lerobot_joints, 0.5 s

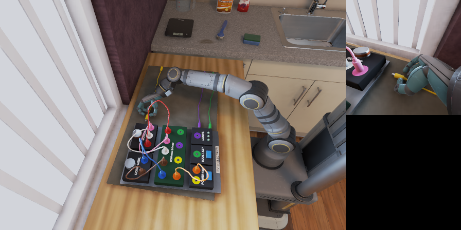R joints 12 34 -6 66 54 56 -22, 638 -11 918, 3 63 -78, 100 -4 0, 11, tips 14 23 91, 14 56 91, 6 37 62. Torso joints 359. Base. Camera 448 507 1623, 9 -61 -79, -99 -14 -1
{"j1.pos": 12.3, "j2.pos": 34.0, "j3.pos": -5.9, "j4.pos": 66.5, "j5.pos": 53.9, "j6.pos": 56.5, "j7.pos": -22.4, "grip.pos": 13, "thumb_x.pos": 14.4, "thumb_y.pos": 23.2, "thumb_z.pos": 90.7, "index_x.pos": 14.4, "index_y.pos": 56.1, "index_z.pos": 91.4, "middle_x.pos": 5.7, "middle_y.pos": 36.9, "middle_z.pos": 61.8, "t1.pos": 358.5, "forward.pos": 0.0, "left.pos": 0.0, "turn_left.pos": 0.0}

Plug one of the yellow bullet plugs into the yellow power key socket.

{"j1.pos": 12.5, "j2.pos": 34.5, "j3.pos": -5.3, "j4.pos": 67.8, "j5.pos": 54.7, "j6.pos": 55.3, "j7.pos": -24.3, "grip.pos": 13, "thumb_x.pos": 14.5, "thumb_y.pos": 23.3, "thumb_z.pos": 90.7, "index_x.pos": 14.5, "index_y.pos": 56.1, "index_z.pos": 91.4, "middle_x.pos": 5.7, "middle_y.pos": 36.5, "middle_z.pos": 61.7, "t1.pos": 358.5, "forward.pos": 0.0, "left.pos": 0.0, "turn_left.pos": 0.0}
